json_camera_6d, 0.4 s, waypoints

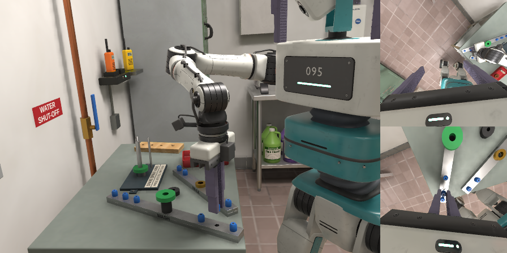R 62 186 739, 6 96 27, 54 -26 80, 16. L 196 -138 457, 6 96 28, -72 -15 67, 128. Base. Camera 459, -6 -96 -27
{"right": {"position": [0.062, 0.186, 0.739], "rotation": [-0.840, -0.097, 0.534, 0.539, -0.263, 0.800], "gripper": 0.016}, "left": {"position": [0.196, -0.138, 0.457], "rotation": [-0.687, 0.241, -0.685, -0.724, -0.149, 0.673], "gripper": 0.128}, "base": [0.000, 0.000, 0.000]}

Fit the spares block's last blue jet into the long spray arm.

{"right": {"position": [0.063, 0.187, 0.741], "rotation": [-0.840, -0.097, 0.533, 0.538, -0.262, 0.801], "gripper": 0.000}, "left": {"position": [0.196, -0.138, 0.457], "rotation": [-0.687, 0.241, -0.685, -0.724, -0.149, 0.673], "gripper": 0.128}, "base": [0.000, 0.000, 0.000]}
